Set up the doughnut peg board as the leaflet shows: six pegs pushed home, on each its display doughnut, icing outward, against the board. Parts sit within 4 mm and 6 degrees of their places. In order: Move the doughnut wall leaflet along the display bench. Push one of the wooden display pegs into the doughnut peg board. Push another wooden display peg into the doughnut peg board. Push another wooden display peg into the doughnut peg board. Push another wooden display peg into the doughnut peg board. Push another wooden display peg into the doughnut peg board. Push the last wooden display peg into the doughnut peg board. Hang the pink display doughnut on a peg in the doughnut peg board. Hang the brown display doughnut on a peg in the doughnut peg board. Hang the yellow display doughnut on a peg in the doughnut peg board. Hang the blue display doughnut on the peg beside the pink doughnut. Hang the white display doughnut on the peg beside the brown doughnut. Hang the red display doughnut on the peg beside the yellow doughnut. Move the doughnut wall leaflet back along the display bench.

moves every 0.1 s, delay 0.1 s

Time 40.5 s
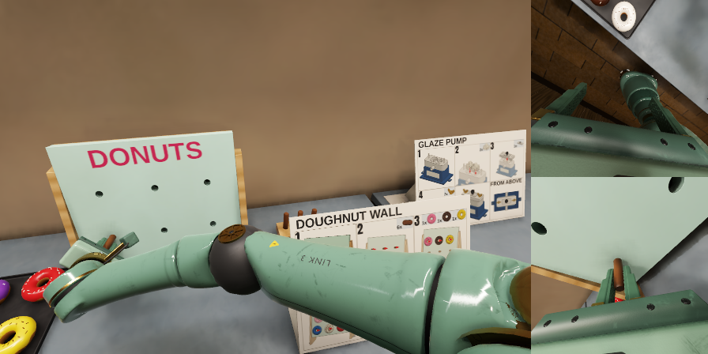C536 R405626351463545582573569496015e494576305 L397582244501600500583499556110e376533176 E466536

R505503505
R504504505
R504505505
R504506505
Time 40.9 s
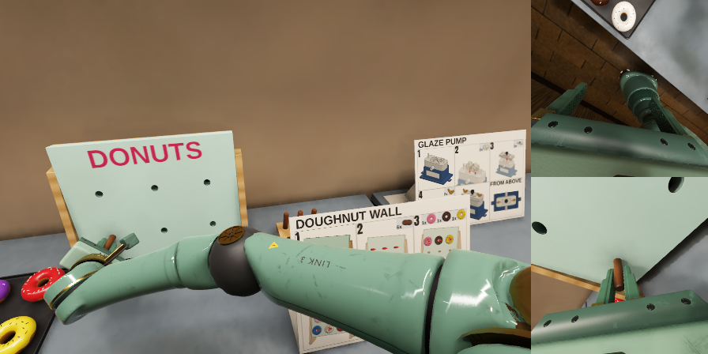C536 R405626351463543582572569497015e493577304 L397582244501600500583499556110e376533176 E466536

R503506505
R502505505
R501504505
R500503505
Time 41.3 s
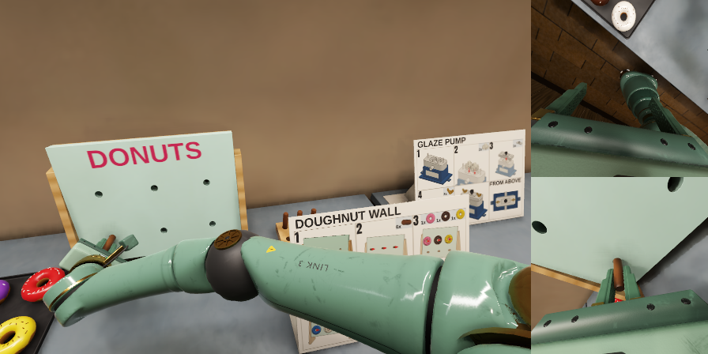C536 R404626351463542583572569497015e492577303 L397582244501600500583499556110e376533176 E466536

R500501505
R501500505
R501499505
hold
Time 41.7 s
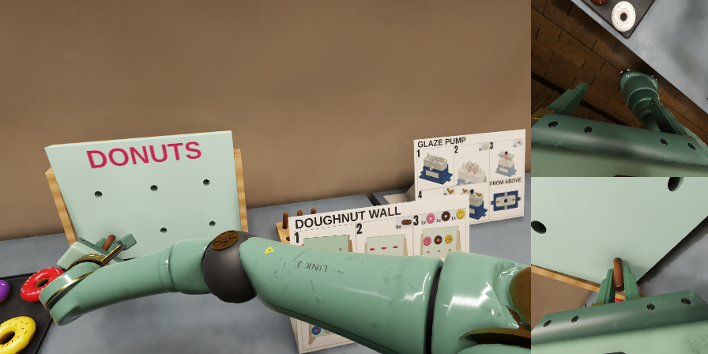C536 R404626351464544582573568495015e492576302 L397582244501600500583499556110e376533176 E466536

hold
R500500504
hold
R499499504
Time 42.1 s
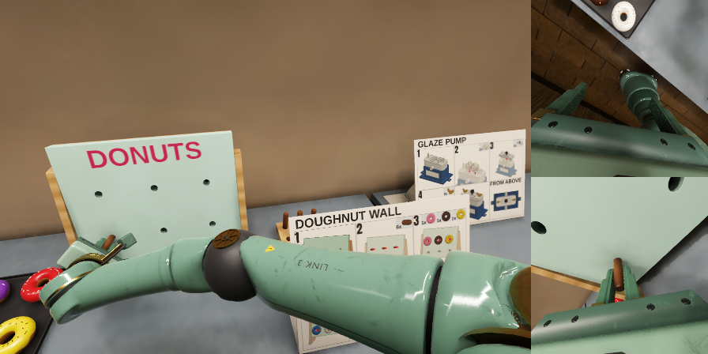C536 R404626351465544582573568494015e491576302 L397582244501600500583499556110e376533176 E466536

R498499504
hold
R498499504
R497498504
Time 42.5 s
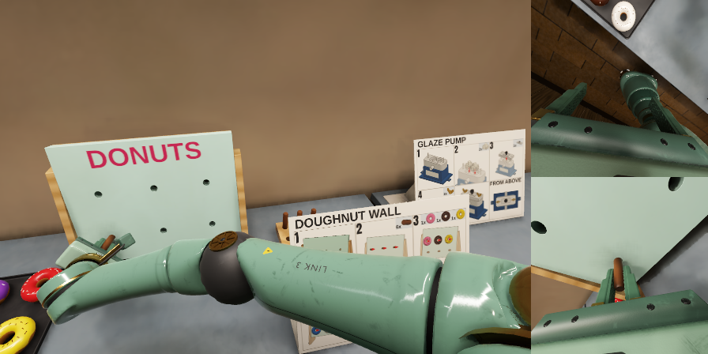C536 R404626351465545582573568494015e490576301 L397582244501600500583500556110e376533176 E466536

R496497504
hold
R496496503
R498496504
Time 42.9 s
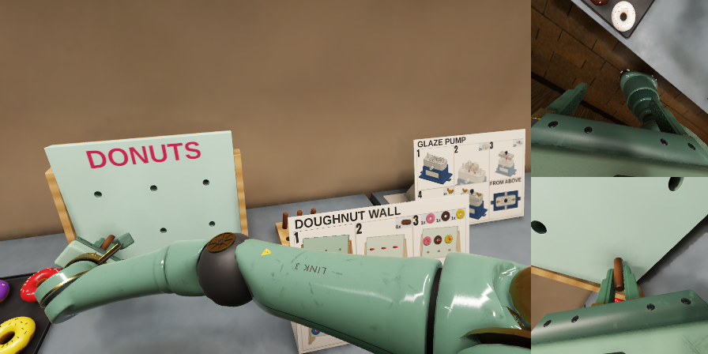C536 R403625351466545582573568493015e490576300 L397582244501600500583500556110e376533176 E466536

R500497504501500500500
hold
hold
R499496502
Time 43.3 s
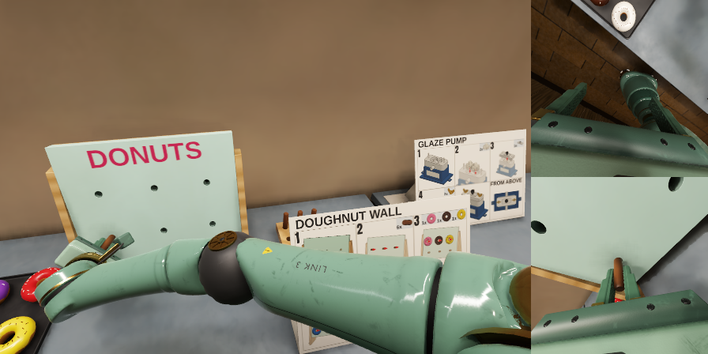C536 R404625351466546582574567492015e490576301 L397582244501600500583499556110e376533176 E466536

R499494501
R499492501
R499492502
R499491503
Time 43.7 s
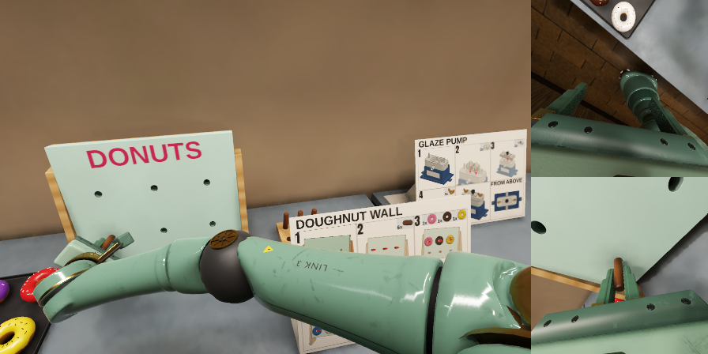C536 R404625350467547582574567492015e491576301 L397582244501600500583499556110e376533175 E466536

R499492504
R499492505
R499493505
R500495505
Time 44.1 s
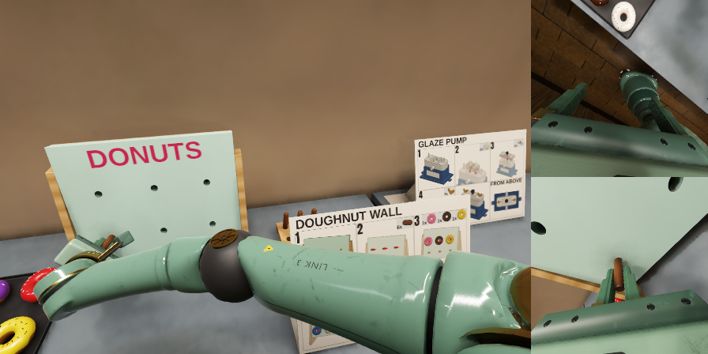C536 R404625350467547582574567491015e491575301 L397582244501600500583499556110e376533175 E466536

R500497504
R501499504
R501501504
R501502504
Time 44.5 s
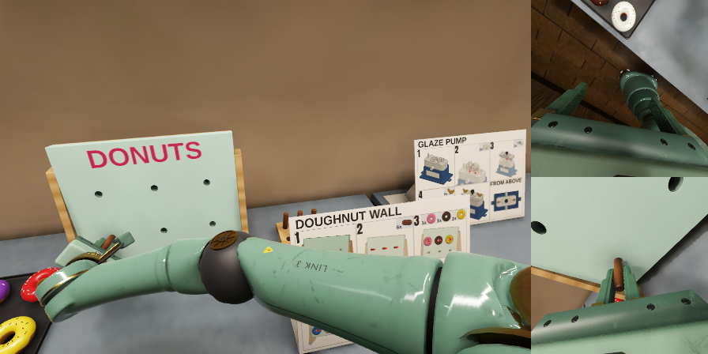C536 R404625351466546582573567493015e491576301 L397582244501600500583499556110e376533176 E466536

R501502503
R501502503
R501502504
hold
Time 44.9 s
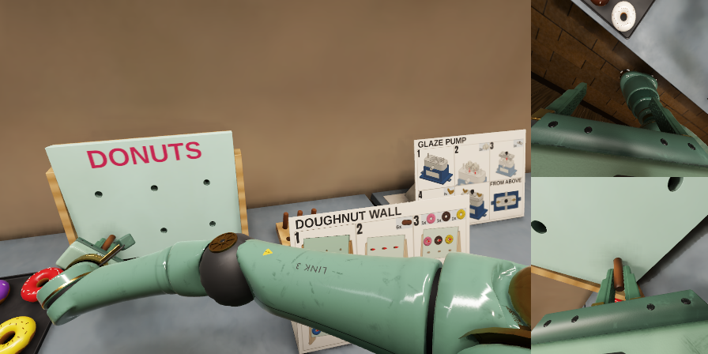C536 R404626351466544583573568494015e491576301 L397582244501600500583499556110e376533176 E466536

R502501504
hold
hold
R504500504
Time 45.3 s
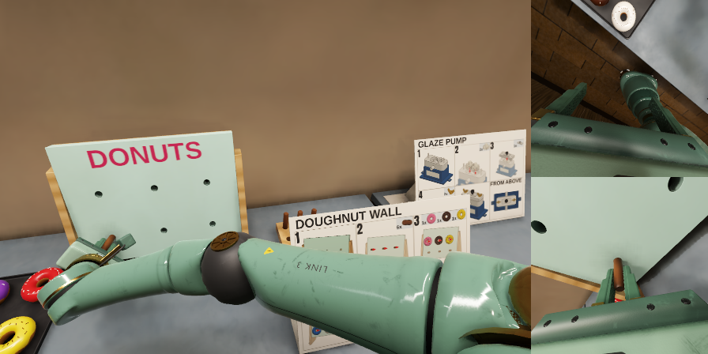C536 R404626351465544583573568494015e491576301 L397582244501600500583499556110e376533176 E466536

R504500505
R504501505
R505501505
R506501505
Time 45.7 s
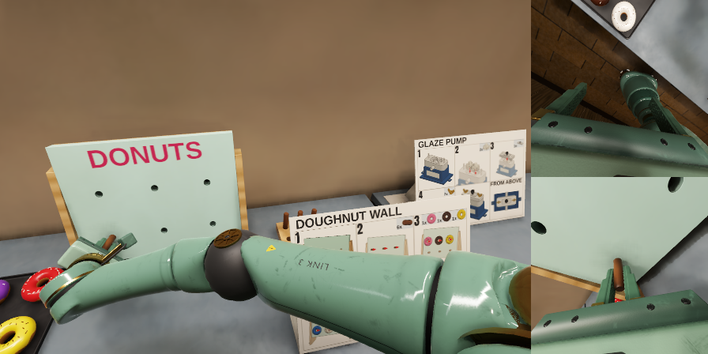C536 R405626351464544582573568495015e492577303 L397582244501600500583499556110e376533176 E466536

R507501506
R507502506
R508502506
R507502506
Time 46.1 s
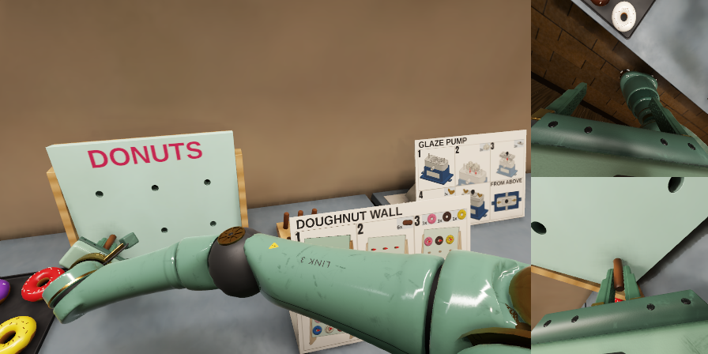C536 R405626351463544582573568496015e494577304 L397582244501600500583499556110e376533176 E466536

R505502506499503499500
R503502506
R501502506
R500501506
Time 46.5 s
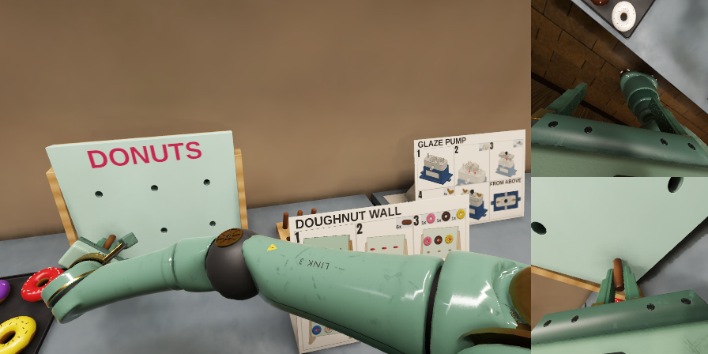C536 R404626351464544582573568495015e492577303 L397582244501600500583499556110e376533176 E466536

R500501506
R500501506
hold
R501500505
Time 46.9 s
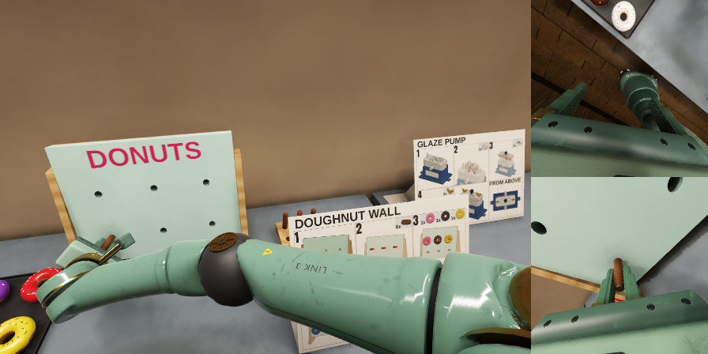C536 R404625351466545583573568493015e490576301 L397582244501600500583499556110e376533176 E466536

hold
R501501504
R501502504
R502502503
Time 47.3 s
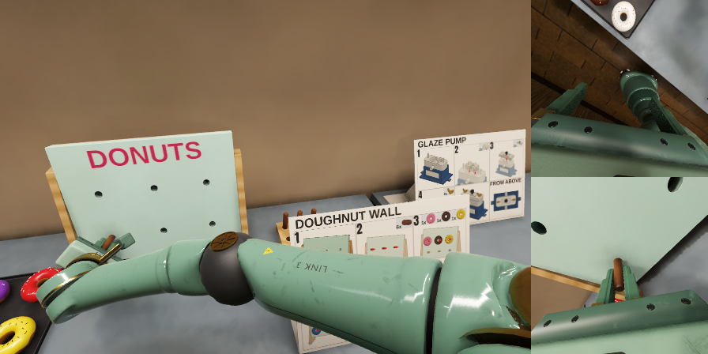C536 R404626351466545583573568494015e491576301 L397582244501600500583499556110e376533176 E466536

R501503503
R501504503
R502505503
R501506502
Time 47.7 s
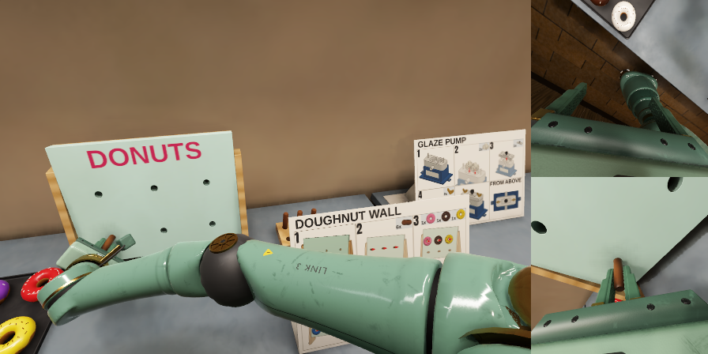C536 R404626351465544583573568495015e491577301 L397582244501600500583499556110e376533176 E466536

hold
R501506502
R501507502
R501508502
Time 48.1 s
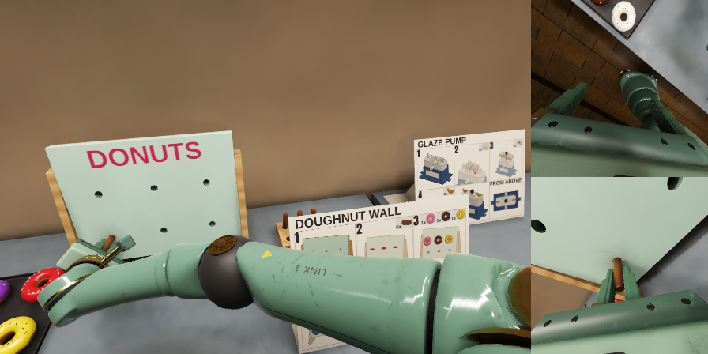C536 R404626351465543583573568495015e490577300 L397582244501600500583499556110e376533176 E466536

R501507502
R501505503
R501502504
R501501504
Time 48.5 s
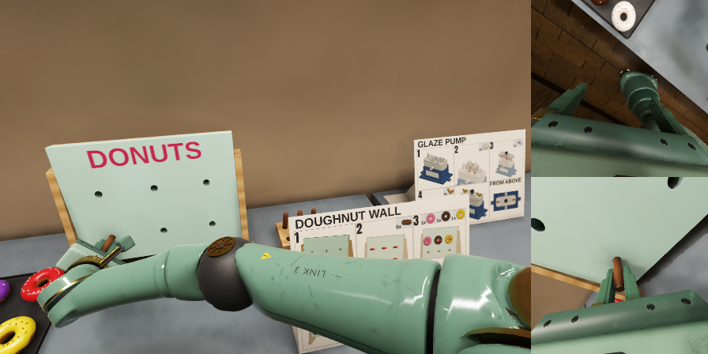C536 R403626351465544583573568495015e490577300 L397582244501600500583499556110e376533176 E466536

R501499505
R501498505
hold
hold
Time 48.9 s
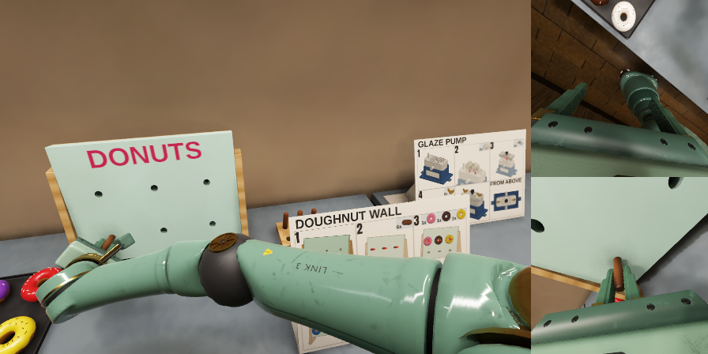C536 R404626351466546582573568493015e491576301 L397582244501600500583499556110e376533176 E466536

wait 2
R501499504
R500500504
R499500504
R499500504
R498500503
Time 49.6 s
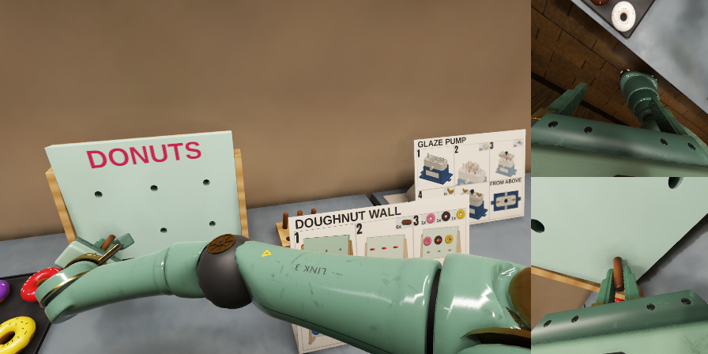C536 R403626351466546582573568493015e490576300 L397582244501600500583499556110e376533176 E466536

R497501503
R496500503
R495500503
R494500502
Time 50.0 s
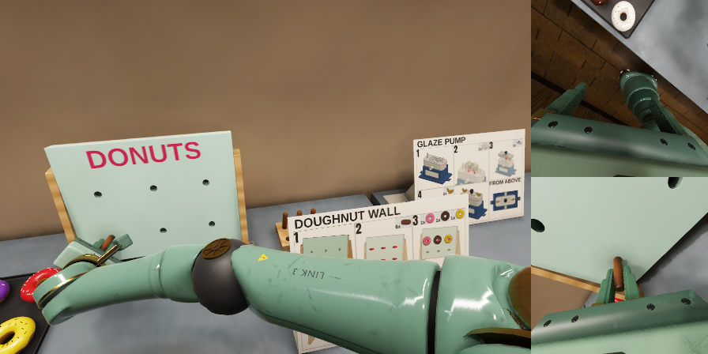C536 R403626351467545583573568493015e488576298 L397582244501600500583500556110e375533176 E466536

R495500502
R497500502
R499500502
R501500502
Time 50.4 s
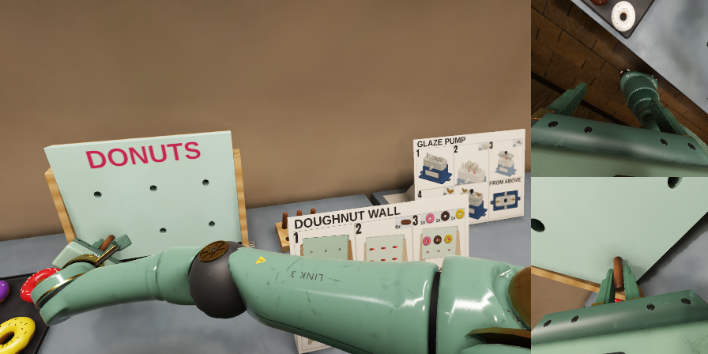C536 R403626350467545583573568492015e489576298 L397582244501600500583500556110e376533176 E466536

R503500502
R504499502
R504499503
hold
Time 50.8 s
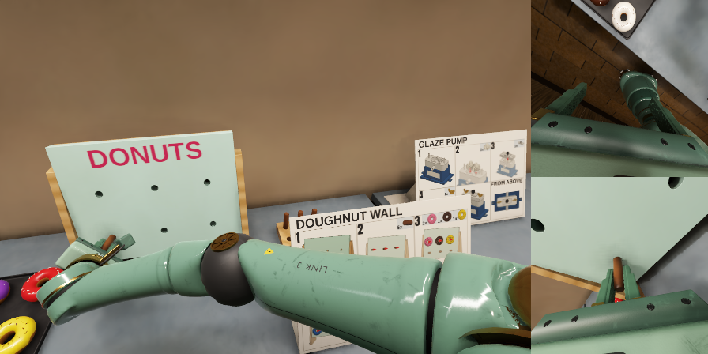C536 R404626350465545582573568494015e492577301 L397582244501600500583499556110e376533175 E466536

R503499504
R502500504
R502500505
R502499505
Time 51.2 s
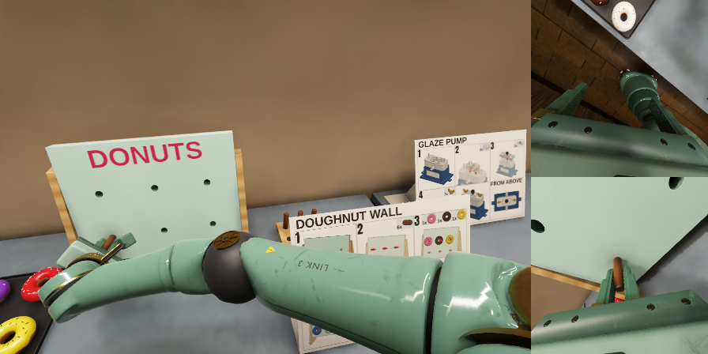C536 R404626351465546582573568494015e491577302 L397582244501600500583499556110e376533176 E466536

R501499505
R501498506
hold
R501497506
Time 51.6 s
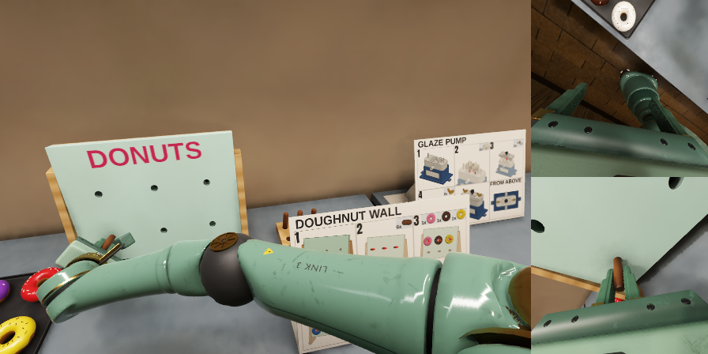C536 R404626351465546582573568493015e491576301 L397582244501600500583499556110e376533176 E466536

R500496506
R500495506
R500494506
R500493506
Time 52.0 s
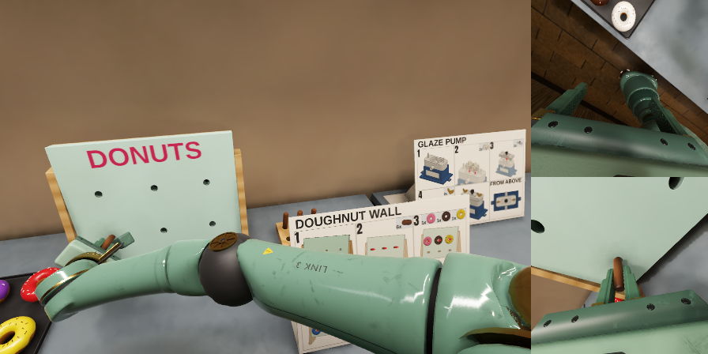C536 R404626351466547582573567492015e491576301 L397582244501600500583499556110e376533176 E466536

R500492506
R501494506
R501496505
R501498504
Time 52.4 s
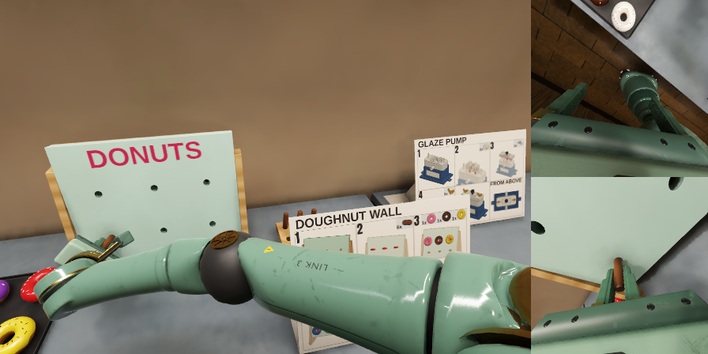C536 R404625351466547581574567491015e491576301 L397582244501600500583499556110e376533176 E466536

R501500504
R502501504
hold
hold
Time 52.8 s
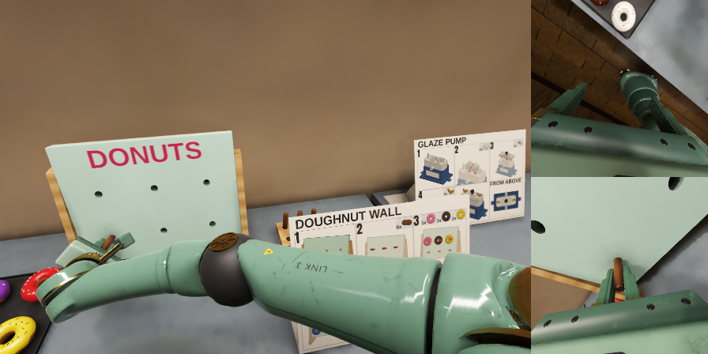C536 R404626351466545582573568493015e491577301 L397582244501600500583499556110e376533176 E466536

hold
R501501505
R500502507
R500502510
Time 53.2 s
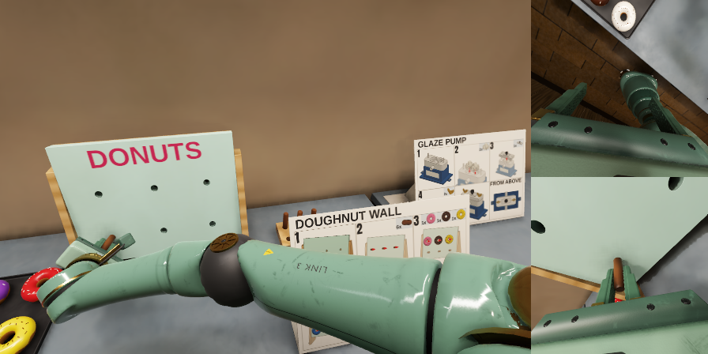C536 R404626351466545582573568493015e490577300 L397582244501600500583499556110e376533176 E466536

R500503512
hold
hold
hold
R501501507
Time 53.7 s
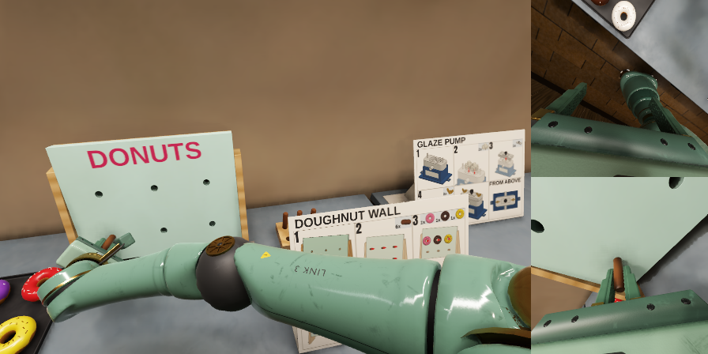C536 R403626352466545582573568493015e489577300 L397582244501600500583499556110e376533176 E466536

R501500505
R501500504
R501500504500501500519
hold
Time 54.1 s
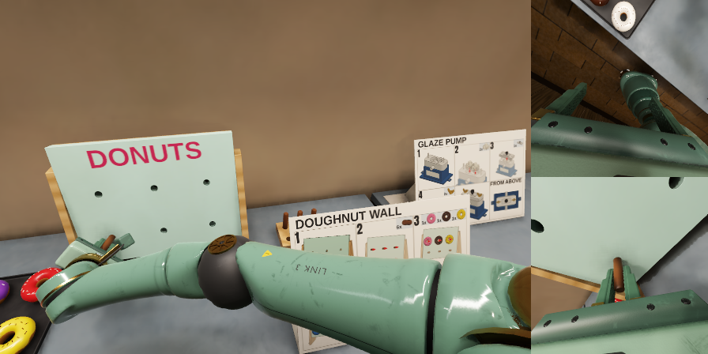C536 R403626351466545582573568493015e490577300 L397582244501600500583499556110e376533176 E466536

R501499501
R501498498
R502498496
R503495487
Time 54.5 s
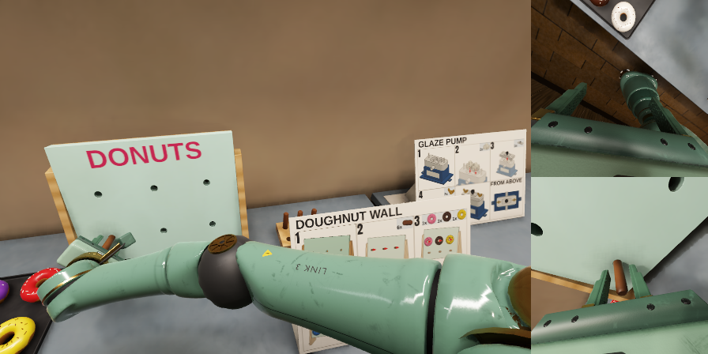C536 R404626351467545583573568492034e490577300 L397582244501600500583499556110e376533175 E466536

R507491481
R511488481499498499500
R516487488498496497500
R524485498496492494500
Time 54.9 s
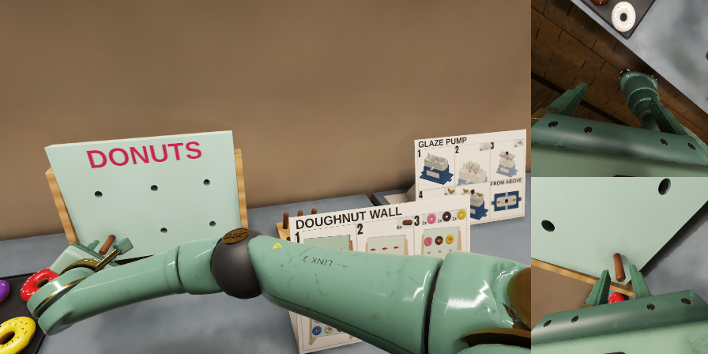C536 R407623345466546582574567493034e495578305 L397582244501600500583499556110e376533175 E466536

R531484507493489492500e540490543
R538484513492487491500e546484545
R542484515491486490500
R545485516491486489500
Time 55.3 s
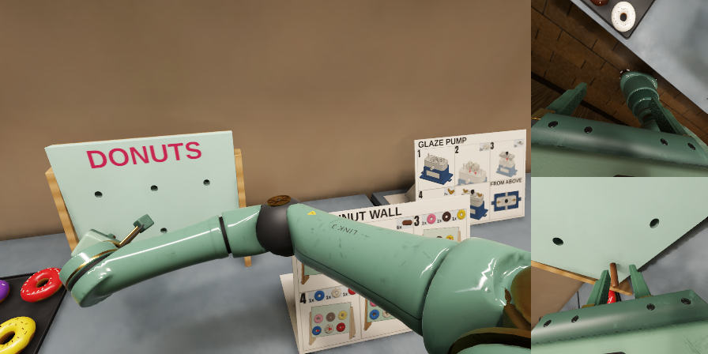C536 R419617346460557572581559499034e511575322 L397582244501600500583499556110e376533175 E466536

R548485515491486489500
R551486513490487489500
R554488511490487489500
R556490510490488489500
